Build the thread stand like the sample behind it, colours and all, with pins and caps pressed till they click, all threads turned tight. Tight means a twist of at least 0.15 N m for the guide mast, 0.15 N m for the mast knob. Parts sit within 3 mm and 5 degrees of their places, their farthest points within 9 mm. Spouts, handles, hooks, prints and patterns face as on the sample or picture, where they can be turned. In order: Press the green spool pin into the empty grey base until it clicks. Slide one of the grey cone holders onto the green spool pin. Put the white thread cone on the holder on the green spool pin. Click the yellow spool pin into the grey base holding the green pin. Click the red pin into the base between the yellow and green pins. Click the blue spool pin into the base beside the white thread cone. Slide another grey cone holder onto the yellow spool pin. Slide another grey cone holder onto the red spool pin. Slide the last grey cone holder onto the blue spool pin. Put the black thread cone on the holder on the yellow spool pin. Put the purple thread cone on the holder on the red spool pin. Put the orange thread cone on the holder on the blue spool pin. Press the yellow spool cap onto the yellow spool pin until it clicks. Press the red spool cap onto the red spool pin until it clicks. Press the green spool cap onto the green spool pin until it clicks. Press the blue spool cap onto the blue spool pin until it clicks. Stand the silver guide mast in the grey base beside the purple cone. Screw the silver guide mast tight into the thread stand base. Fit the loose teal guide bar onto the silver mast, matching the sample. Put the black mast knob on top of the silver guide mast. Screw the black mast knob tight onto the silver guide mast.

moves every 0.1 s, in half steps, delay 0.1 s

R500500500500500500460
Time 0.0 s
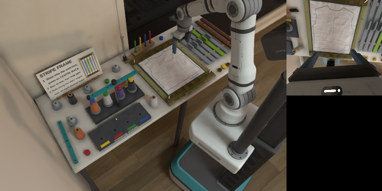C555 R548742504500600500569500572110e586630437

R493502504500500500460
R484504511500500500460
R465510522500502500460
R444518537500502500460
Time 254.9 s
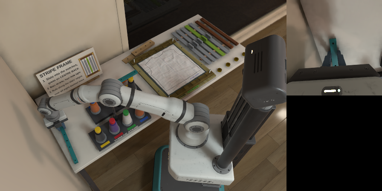C555 R378798406500600500587500549019e463702397

R502480501
R511470503500504500500
R522458504500510500500
R533436505500514500500
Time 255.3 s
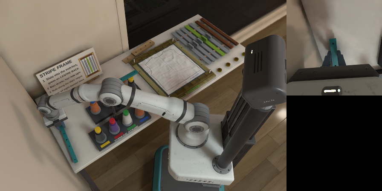C555 R379795407500600500587500548019e464699397

R544420508499518498500
R550412509499522498500
R553410510500524500500
R555408510500522500500
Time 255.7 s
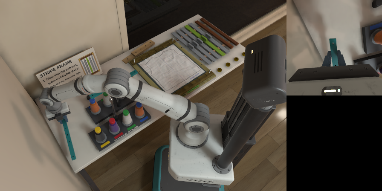C555 R389776408500600500594500534019e476679397

R557408511499522498500
R557412511499524498500
R559414510499526498500
R563416511500528500500
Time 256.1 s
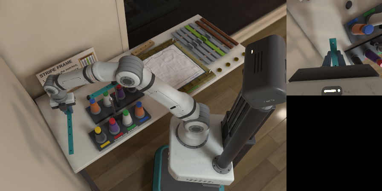C555 R401757411500600500599500517019e490665397

R568420514500530500500
R573424515499532498500
R577430514499532498500
R579442515500534500500
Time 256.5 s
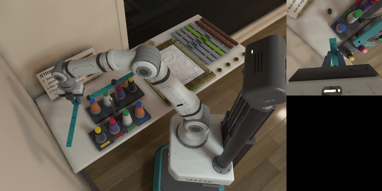C555 R417740414500600500600500493019e507653397

R581452515500534500500
R583464516499534498500
R583474516499536498500
R583484516499536498500
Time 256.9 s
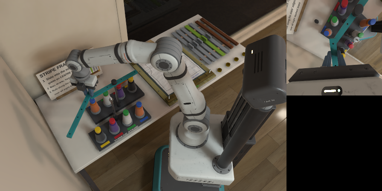C555 R435730417500600500595500468019e524645395

R583492514500536500500
R581498515500536500500
R582504517501534498500
R583510516501534498500
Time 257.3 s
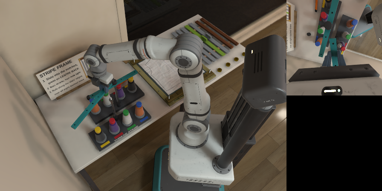C555 R453729421499600500582500443019e539641392

R581514515500534500500
R575514514500532500500
R564514513500528500500
R548512509499522498500
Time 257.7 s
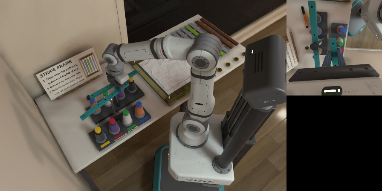C555 R470732424500600500566500424019e551640389

R535510505499514498500
R518512503500508500500
R504514501
hold
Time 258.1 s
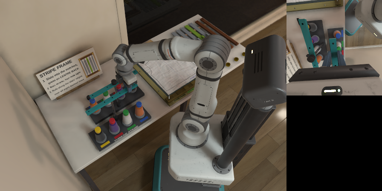C555 R476734425500600500558500418019e553640388

hold
hold
R494500508500498500500
R488502516
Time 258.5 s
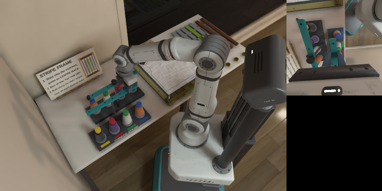C555 R476735425500600500558500418019e553640388

R484502523
R484502523500498500500
R488504516
R494508508
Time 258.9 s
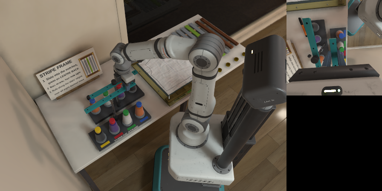C555 R473736429500600500559500419019e549640390

R499510502
R500512500
R500518500
R500522500
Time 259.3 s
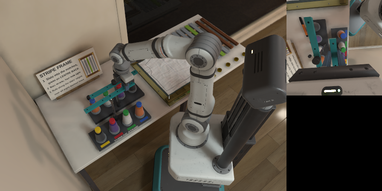C555 R472739430500600500559500419019e546640392

R500520500
R500516500
hold
R500502500
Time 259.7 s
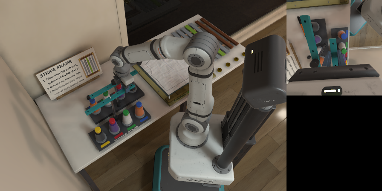C555 R472743430500600500559500419019e545640392

hold
hold
R500500500500500500510
R500500500500500500506
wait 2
